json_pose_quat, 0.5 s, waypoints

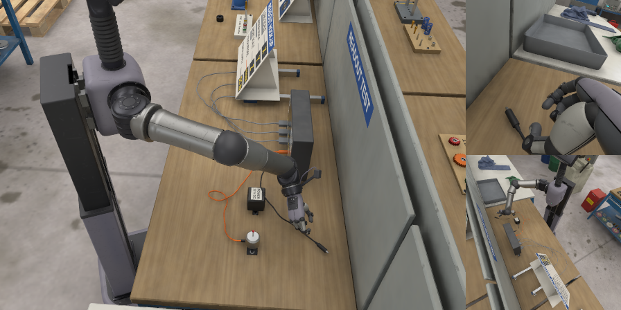R 517 -431 71, 47 -34 -81, -58 -81 0, 13, tips 14 22 90, 14 58 91, 5 36 62, -8 34 56. Base. Camera 49 -1067 1135, 22 67 -71, 95 -32 0
{"arm": {"position": [0.517, -0.431, 0.071], "rotation": [0.094, 0.906, -0.292, 0.291], "gripper": 0.013, "thumb": [0.014, 0.022, 0.090], "index": [0.014, 0.058, 0.091], "middle": [0.005, 0.036, 0.062], "ring": [-0.008, 0.034, 0.056]}, "base": [0.000, 0.000, 0.000]}

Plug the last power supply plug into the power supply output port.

{"arm": {"position": [0.546, -0.471, 0.001], "rotation": [0.102, 0.897, -0.317, 0.291], "thumb": [0.014, 0.021, 0.090]}}
